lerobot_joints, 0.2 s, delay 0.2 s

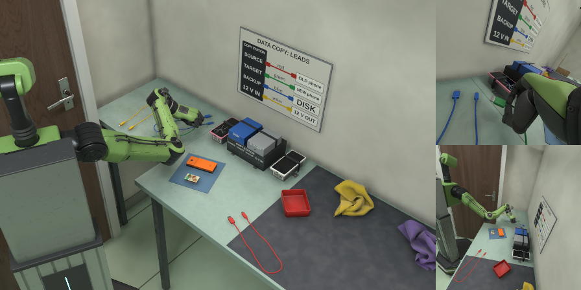R joints 14 55 86 -111 111, 390 -644 57, 8 -34 -94, -58 -78 23, 0, tips 18 37 106, 20 52 108, 6 44 71, -10 41 63. Torso joints 615. Base. Camera -1122 -97 1305, 70 -30 -65, -39 -92 1
{"j1.pos": 13.6, "j2.pos": 54.8, "j3.pos": 85.8, "j4.pos": -111.0, "j5.pos": 110.7, "grip.pos": 0, "thumb_x.pos": 17.7, "thumb_y.pos": 37.2, "thumb_z.pos": 106.1, "index_x.pos": 20.0, "index_y.pos": 51.8, "index_z.pos": 107.9, "middle_x.pos": 6.1, "middle_y.pos": 43.7, "middle_z.pos": 71.2, "ring_x.pos": -10.2, "ring_y.pos": 40.5, "ring_z.pos": 62.9, "t1.pos": 615.3, "forward.pos": 0.0, "left.pos": 0.0, "turn_left.pos": 0.0}

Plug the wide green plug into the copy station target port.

{"j1.pos": 13.7, "j2.pos": 54.7, "j3.pos": 85.8, "j4.pos": -110.9, "j5.pos": 110.7, "grip.pos": 0, "thumb_x.pos": 18.5, "thumb_y.pos": 40.6, "thumb_z.pos": 104.7, "index_x.pos": 20.3, "index_y.pos": 48.3, "index_z.pos": 105.9, "middle_x.pos": 6.1, "middle_y.pos": 43.7, "middle_z.pos": 71.1, "ring_x.pos": -10.2, "ring_y.pos": 40.5, "ring_z.pos": 62.8, "t1.pos": 615.3, "forward.pos": -84.4, "left.pos": 5.9, "turn_left.pos": -8.2}
